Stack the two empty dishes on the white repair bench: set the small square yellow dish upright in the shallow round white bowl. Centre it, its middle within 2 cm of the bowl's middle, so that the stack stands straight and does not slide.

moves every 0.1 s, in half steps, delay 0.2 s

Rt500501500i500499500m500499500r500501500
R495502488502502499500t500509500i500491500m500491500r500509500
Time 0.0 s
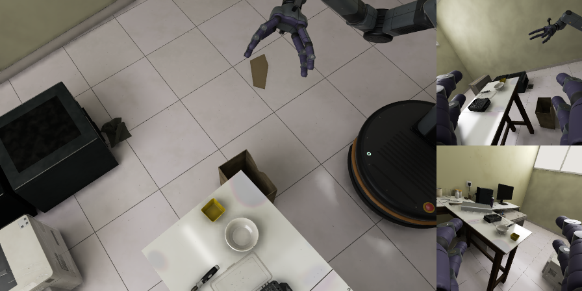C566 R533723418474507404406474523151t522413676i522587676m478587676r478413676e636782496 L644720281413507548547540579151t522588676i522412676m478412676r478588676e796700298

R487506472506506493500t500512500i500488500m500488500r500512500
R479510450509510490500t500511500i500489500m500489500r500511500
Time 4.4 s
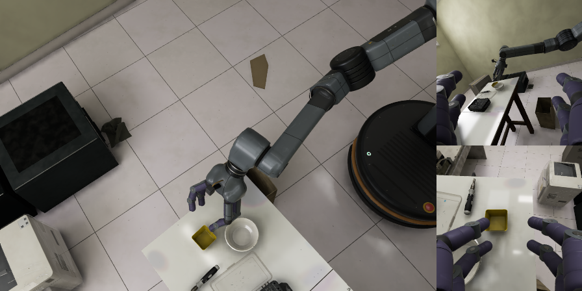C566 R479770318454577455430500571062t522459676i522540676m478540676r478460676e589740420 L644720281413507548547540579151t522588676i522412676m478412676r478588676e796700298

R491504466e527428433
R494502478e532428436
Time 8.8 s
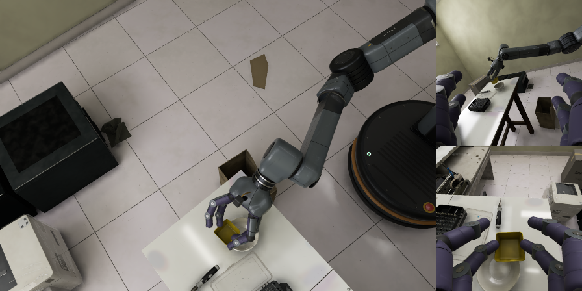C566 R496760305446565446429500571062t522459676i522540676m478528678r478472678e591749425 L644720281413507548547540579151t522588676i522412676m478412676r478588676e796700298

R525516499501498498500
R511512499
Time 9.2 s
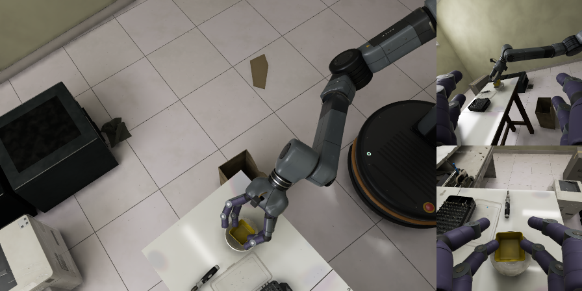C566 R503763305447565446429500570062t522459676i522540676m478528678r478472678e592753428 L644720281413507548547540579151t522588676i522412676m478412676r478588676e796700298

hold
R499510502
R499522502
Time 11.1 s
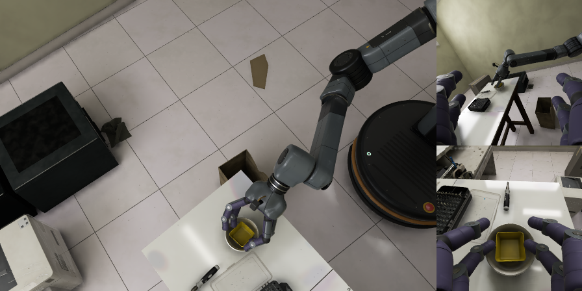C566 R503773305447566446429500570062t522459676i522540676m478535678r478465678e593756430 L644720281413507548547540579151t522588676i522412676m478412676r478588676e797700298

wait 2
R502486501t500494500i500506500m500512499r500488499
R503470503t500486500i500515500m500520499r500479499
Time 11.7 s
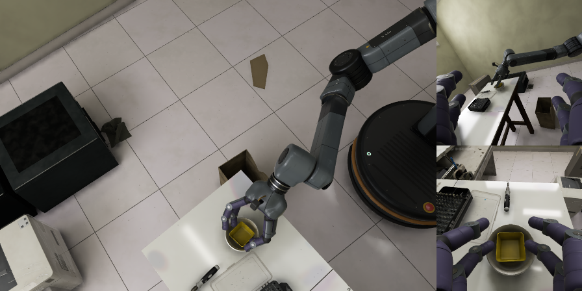C566 R503769305447565446429500570073t522454676i522546676m478543676r478457676e593755430 L644720281413507548547540579151t522588676i522412676m478412676r478588676e797700298

R525436528t500476500i500527500m500529500r500472500
R532436536t500477501i500527500m500527500r500473500e489496532
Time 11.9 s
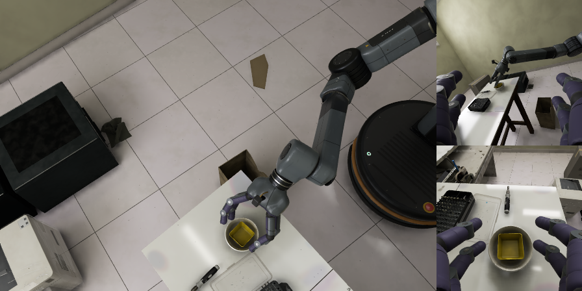C566 R505765307447565446429500570096t522442676i522557676m478556676r478444676e593755430 L644720281413507548547540579151t522588676i522412676m478412676r478588676e797700298

R537442537t500486500i500518499e490498535
R535450537t500491500e493500531
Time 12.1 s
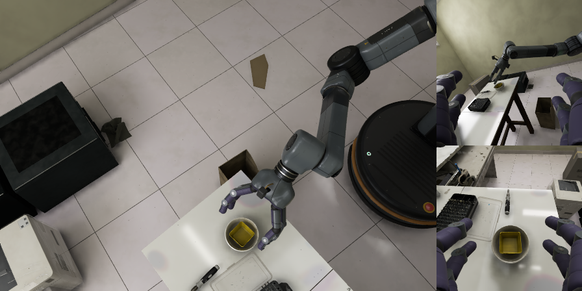C566 R508758310447565446429500570128t522426676i522574677m478574677r478426677e592755433 L644720281413507548547540579151t522588676i522412676m478412676r478588676e796700298

R529462531t500494499
R523472523t500496499
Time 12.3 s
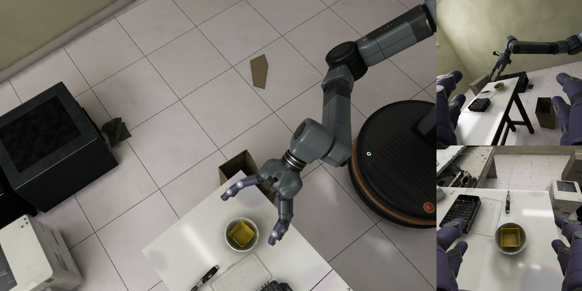C566 R513750315447565446429500570151t522416677i522587676m478587676r478412676e590755438 L645720281413507548547540579151t522588676i522412676m478412676r478588676e796700298

R511486511t500499500
R503496505t500501500
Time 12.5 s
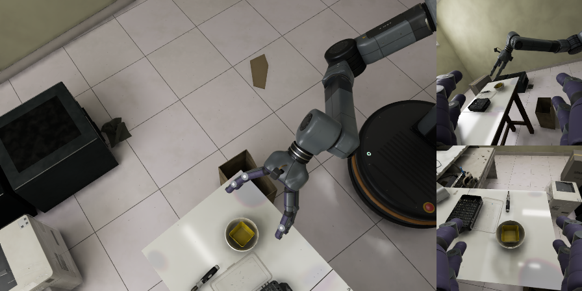C566 R515748317447565446429500570151t522412676i522587676m478588676r478412676e590755440 L645720281413507548547540579151t522588676i522412676m478412676r478588676e796700298

hold
hold
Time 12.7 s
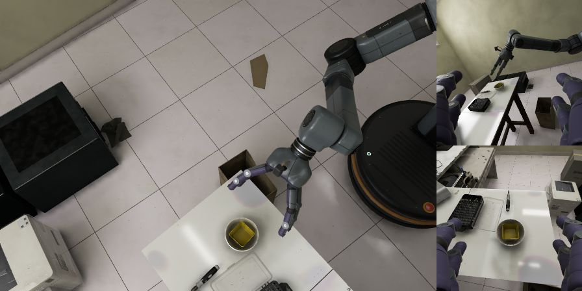C566 R516747318447565446429500570151t522412676i522587676m478588676r478412676e590755441 L644720281413507548547540579151t522588676i522412676m478412676r478588676e796700298

hold
hold
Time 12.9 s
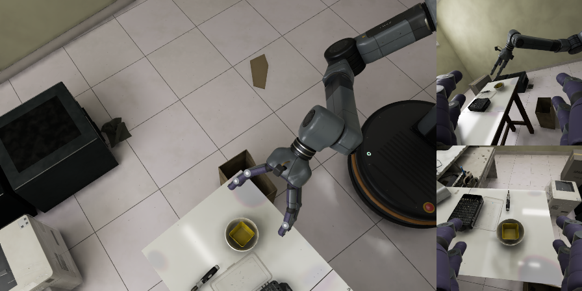C566 R516747319447566446429500570151t522413676i522587676m478588676r478412676e590755441 L644720281413507548547540579151t522588676i522412676m478412676r478588676e796700298

hold
hold
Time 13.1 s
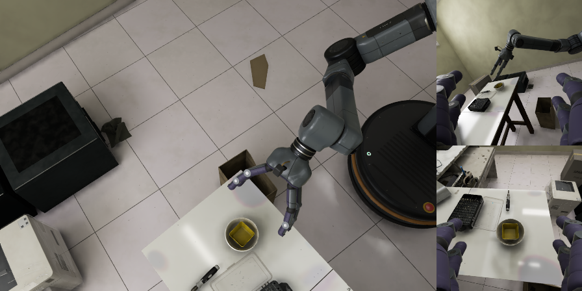C566 R516747319447566446429500570151t522413676i522587676m478588676r478412676e590755441 L644720281413507548547540579151t522588676i522412676m478412676r478588676e796700298

hold
hold
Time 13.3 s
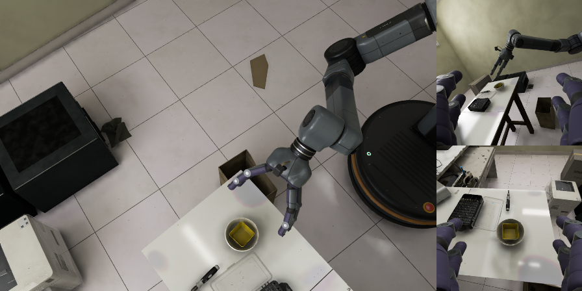C566 R516747318447566446429500570151t522413676i522587676m478588676r478412676e590755441 L644720281413507548547540579151t522588676i522412676m478412676r478588676e796700298

hold
hold
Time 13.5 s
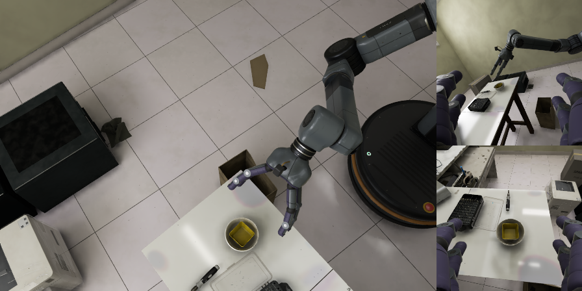C566 R516747319447566446429500570151t522413676i522587676m478588676r478412676e590755441 L644720281413507548547540579151t522588676i522412676m478412676r478588676e796700298

done
